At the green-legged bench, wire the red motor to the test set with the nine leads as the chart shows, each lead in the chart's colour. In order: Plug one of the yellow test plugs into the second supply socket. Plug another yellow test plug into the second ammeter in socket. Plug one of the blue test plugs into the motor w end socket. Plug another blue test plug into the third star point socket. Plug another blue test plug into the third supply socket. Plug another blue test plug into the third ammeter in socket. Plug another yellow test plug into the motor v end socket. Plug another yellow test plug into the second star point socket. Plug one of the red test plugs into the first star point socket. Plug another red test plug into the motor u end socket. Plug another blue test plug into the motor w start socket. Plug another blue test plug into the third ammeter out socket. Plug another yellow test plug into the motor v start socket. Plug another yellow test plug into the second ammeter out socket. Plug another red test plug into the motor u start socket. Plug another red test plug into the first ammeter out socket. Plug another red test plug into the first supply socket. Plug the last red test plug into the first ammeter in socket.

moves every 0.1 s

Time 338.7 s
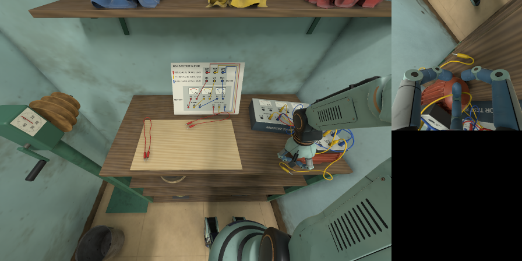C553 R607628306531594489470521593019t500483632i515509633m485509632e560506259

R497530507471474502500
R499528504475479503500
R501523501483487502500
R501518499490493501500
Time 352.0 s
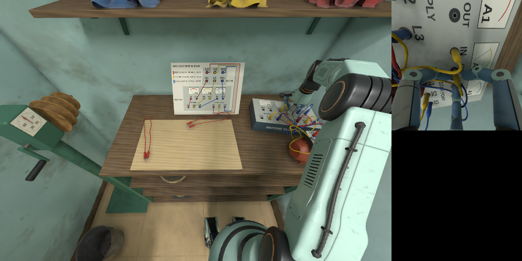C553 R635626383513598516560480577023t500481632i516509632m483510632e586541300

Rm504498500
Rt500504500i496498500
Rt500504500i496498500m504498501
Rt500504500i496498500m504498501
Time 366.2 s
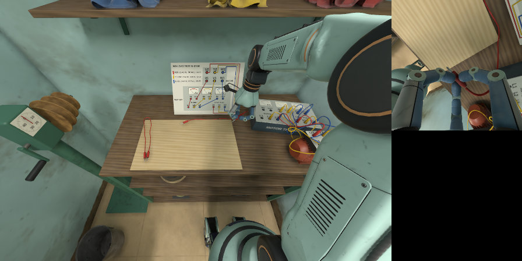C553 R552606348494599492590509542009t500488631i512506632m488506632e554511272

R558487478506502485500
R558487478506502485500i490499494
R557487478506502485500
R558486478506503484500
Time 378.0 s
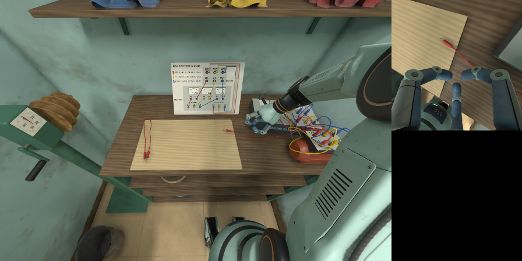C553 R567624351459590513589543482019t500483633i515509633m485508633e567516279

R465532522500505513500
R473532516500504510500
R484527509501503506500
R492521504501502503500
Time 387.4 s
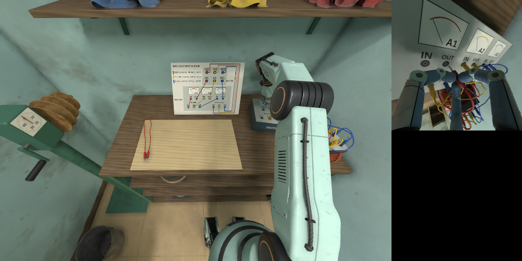C553 R613622386552584483580446475008t500489632i511506631m488506633e566552312

R498505499
R499505499
R500505499
R500505500
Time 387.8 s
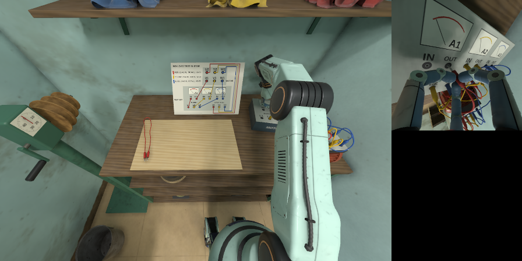C553 R612624385552584483580446475008t500489632i511506631m488506633e566552312

hold
R500501500
hold
hold
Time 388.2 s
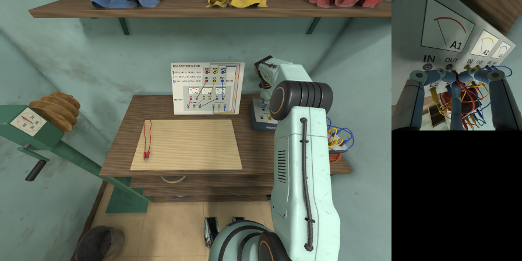C553 R612625386552584483580446475008t500489632i511506632m488506633e566552313

Rt500501500i487497491m514497490
R498500501t500503499i485496490m516496489
R497500502i485496489m516496488
R496500502t500504498
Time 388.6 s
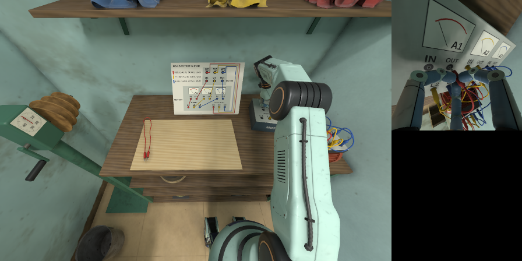C553 R612625386552584483580446475008t500490632i511506632m488506633e565552313

R496500502i486496490
R498502502t500502499
R499505501m516497489
R499507500
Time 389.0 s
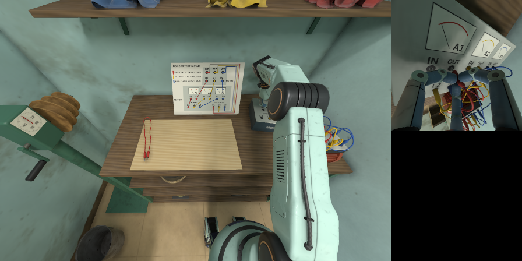C553 R611625387552584483580445475007t500492631i511506632m488506632e565553314

R499508500
R500507501i485496489
R500504501
hold
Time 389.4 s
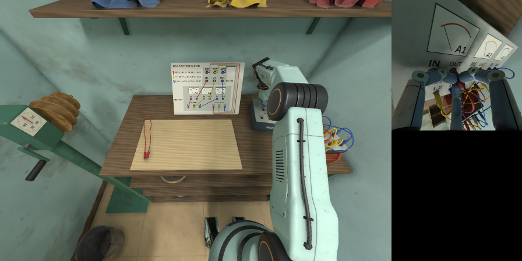C553 R611627387552584483580445475007t500492631i511507632m488506632e565554314

Rt500500501
hold
R500500501
hold
Rm516496488
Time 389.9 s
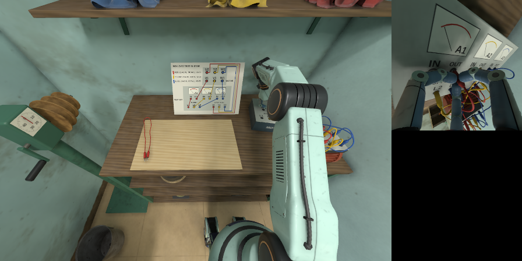C553 R611627387552584483580446475008t500492631i511506632m488506632e565554314

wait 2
R500501500i491498494m509498494
R500502500i499500500m501500500
R500503500t500498500i502501500m498501500
Rt500495500i503502500m497502500
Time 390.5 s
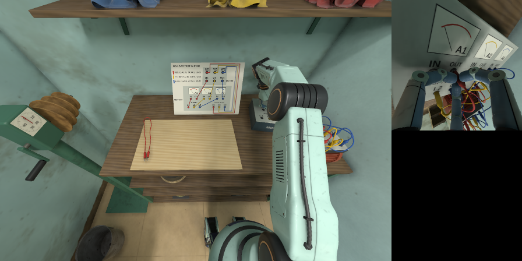C553 R611627387552584483580446475009t500491631i512507632m487507633e565554314

Rt500491500i505503500m495503500
Rt500493501i505503500m495504500
Rt500495501i502501500m498501500
Rt500497501
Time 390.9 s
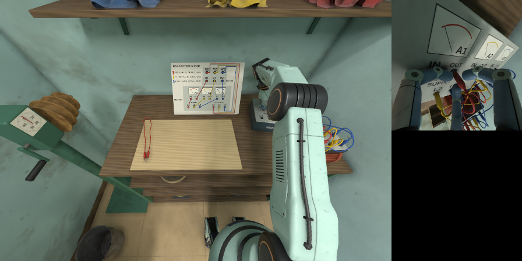C553 R611628387552584483580446475022t500484632i517510632m483510632e565554314

R500499500500500502500t500497501m501499500
R500498500501500505500t500496501m501500500
R502496499503500509500t500497501
R504496499505500514500t500500501
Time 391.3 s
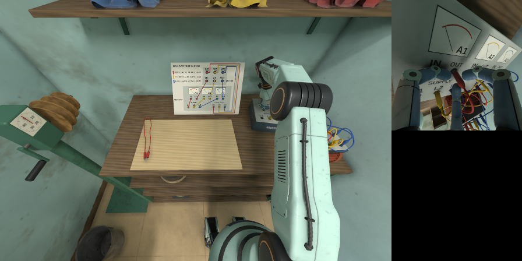C553 R611627386545588485584453474023t500480632i517509632m484509632e567552312

R504497499506500518500t500501500i500500501
R504497499506500519500
R503497499505500515500
hold
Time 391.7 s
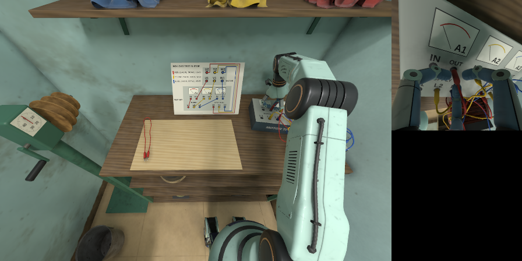C553 R611626386522597493593477471022t500481633i517509633m484509632e574548309

hold
hold
hold
Rt500505500i495498500m504498500
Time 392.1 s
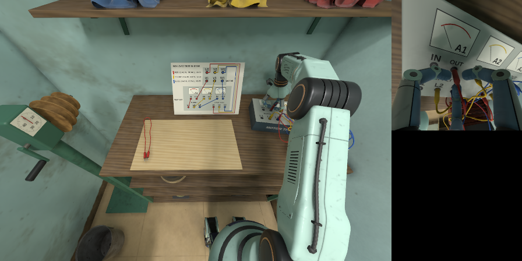C553 R612626386520598493593479471022t500481633i517509633m484509632e574548309

hold
Rt500504500i495497500m504498500
Rt500504500i495497500m504497500
Rt500504500i495497500m504497500
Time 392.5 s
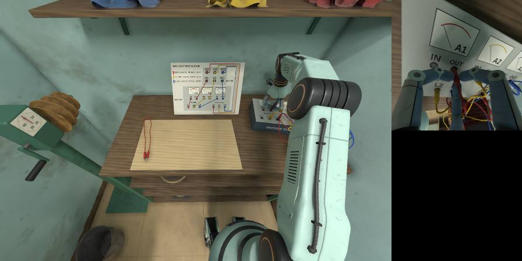C553 R612626386520598493593479471011t500486633i511507633m488507633e574548309

Rt500502500i498498499m500499500
Rt500505497i492495494m507496495
Rt500511492i485491487m515492488
Rt500513491i482490485m518490486
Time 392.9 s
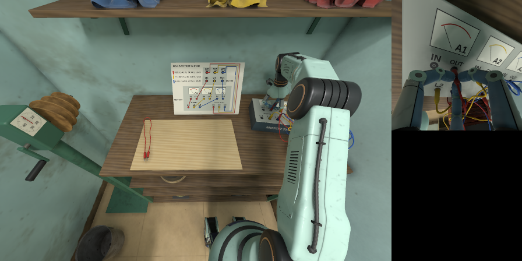C553 R611626386520598493593479471008t500488633i509506633m489506632e574548309

R502502499500500501500t500513490i482490484m517490485
R503504498t500515489i481489483m519489484
R503506498
R503508499
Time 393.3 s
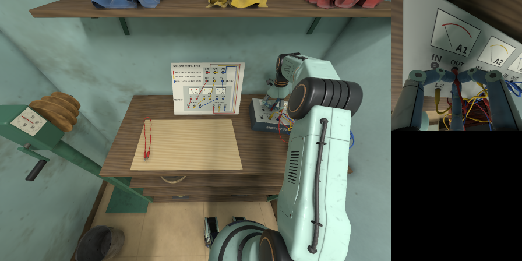C553 R612626386519598494594480471007t500488632i509505632m490506632e575548309

R503510499
R503512499
R503513499
R503512499
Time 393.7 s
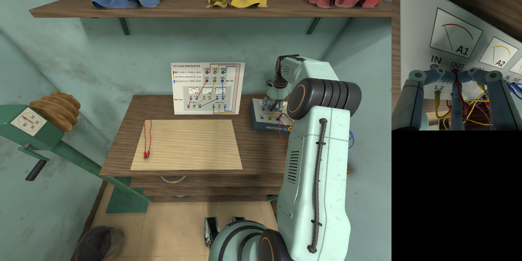C553 R612628387519598494594480471007t500488632i509506632m490507632e575548309

R503514499
R503516499
R501501501500500500500
hold
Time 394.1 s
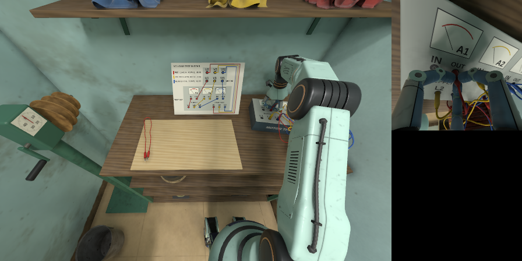C553 R612628387519598495593480470007t500489631i509506632m490507632e575548309

hold
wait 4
R501503501t500512491i483490486m516490487
Rt500505496i493496494m507495494
Rt500497499i503501499m498501499
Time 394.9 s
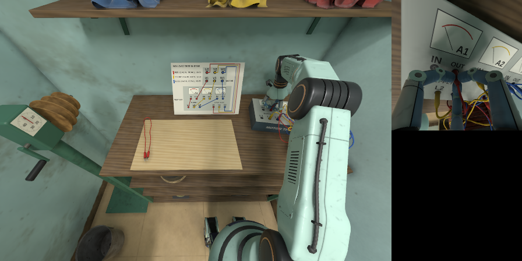C553 R611627387519598495594481470007t500488632i509505632m490506632e575548309

R501501501t500494501i506503501m495502501
R497495501t500494501i506504501m494503501
R491487501m495502501
R481481499499498501500t500499500i502501500m497501501
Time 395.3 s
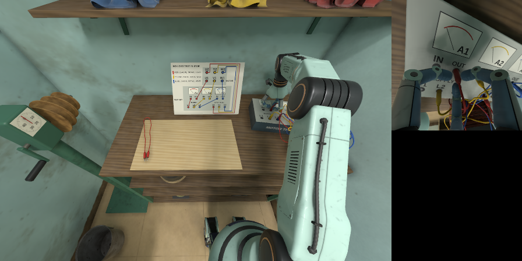C553 R610625387519598495593480470020t500482632i515509633m485509632e574547308

R471478496498496502500m500500501
R459481492497494503500m501500500
R448485487495492504500i499500500
R444491484495491505500
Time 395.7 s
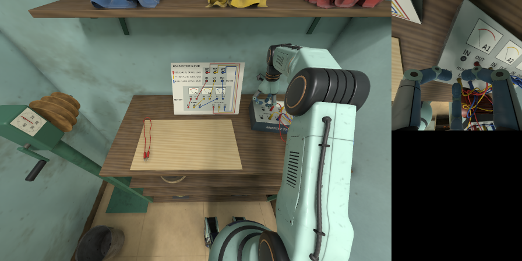C553 R595618384516598493596483478020t500482632i516509632m484509633e566539304

R443497483495490506500
R442501482494489506500
R442504481494488507500
R443505481495488508500
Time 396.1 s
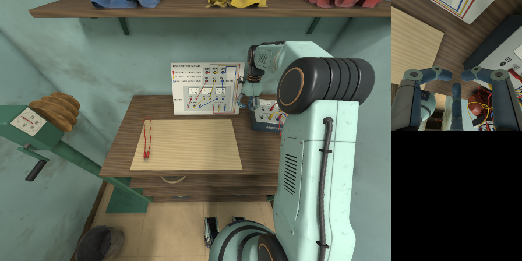C553 R566617375509599486600491498020t500482632i515509632m484509633e556532300

R443506481495488508500
R444506481494487508500
R443506481494487509500
R443506481495487510500
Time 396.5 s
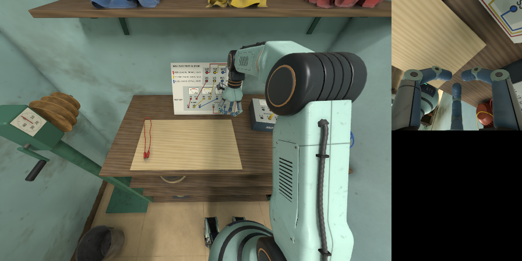C553 R541619366501598479598503518020t500482632i515509632m484509633e548529297

R444506481496486510500
R443506481496486510500
R443506481496487510500
R443506481496487511500
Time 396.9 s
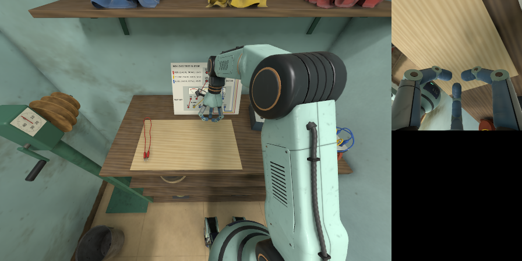C553 R516621358492596473591518537020t500482632i515509632m484509633e540529296

R443506481496487511500
R443507481497487511500
R444507482498488511500
R443507481498488511500
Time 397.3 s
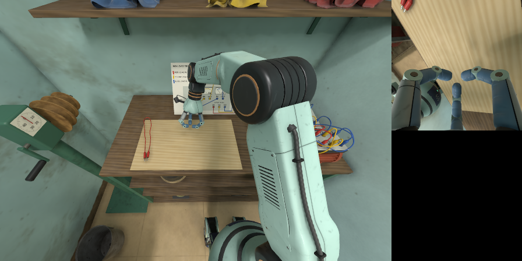C553 R491624349483593466578533553020t500482632i515509632m484509633e531532296

R442507481498489510500
R443508481498490510500
R444509481499490510500
R444512481499491510500
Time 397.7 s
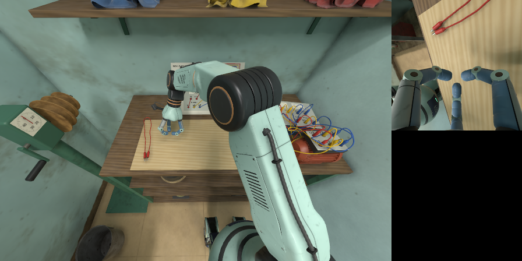C553 R468627341477589461565544562020t500482632i515509632m484509633e521537296

R445515481499492509500
R453518483500493508500
R463520486500495507500
R476520490500497504500
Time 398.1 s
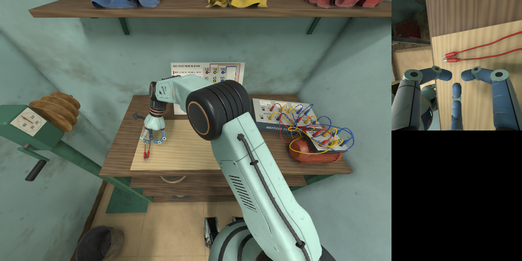C553 R445635332472586457550551569020t500482632i515509632m484509633e511544297

R487518494500499502500
R495511497
R499504500500500501500
hold
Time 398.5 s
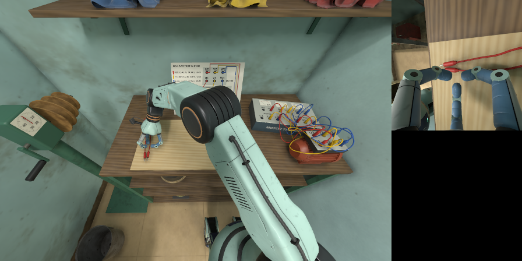C553 R441640331471585457549552570020t500482632i515509632m484509633e508547297

hold
hold
R499502498
R499503497
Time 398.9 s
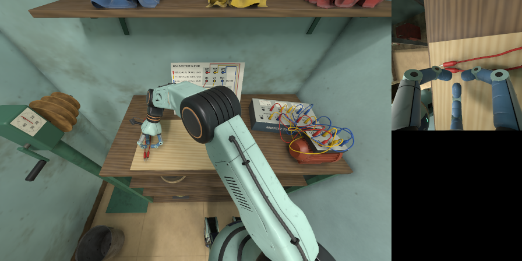C553 R441640330470585457548553570020t500482632i515509632m484509633e508547297

R499504496
R499504496
R499504496
R499504497500501501500
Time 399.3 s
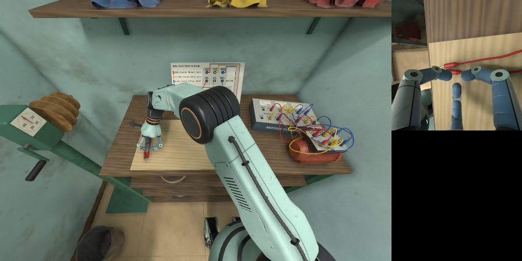C553 R440642328470585457548553570020t500482632i515509632m484509633e508547297

R498504497
R499504497
R499504496
R499504496
